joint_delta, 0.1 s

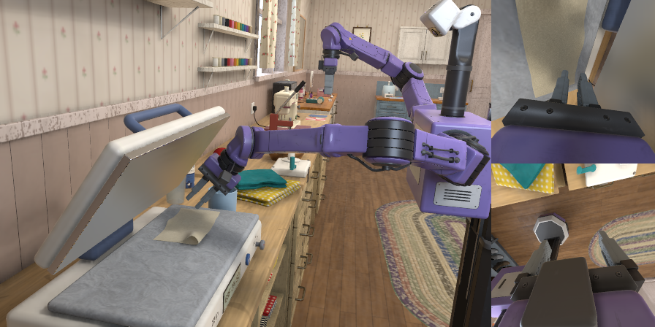R joints 170 56 37 86 64 148 138, 420 -408 389, 0 0 -100, 0 -100 0, 94. L joints 115 52 58 86 -86 -54 -34, 697 332 146, 65 2 -76, 76 2 65, 21. Torso joints 670. Camera 336 1329 505, 22 -95 -24, -97 -24 4

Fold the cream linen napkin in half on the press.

R499499501499500499501500 L539550500492603420426500
